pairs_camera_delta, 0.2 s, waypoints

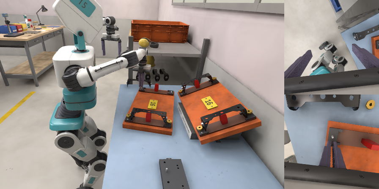R -8 -72 1326, -4 88 47, 98 13 -15, 6. L -249 -327 1406, -4 88 47, 95 18 -25, 128. Base. Camera 1497, 4 -88 -47

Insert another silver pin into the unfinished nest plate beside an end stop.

R: position x=+0 y=+4 z=+2 grip=-6
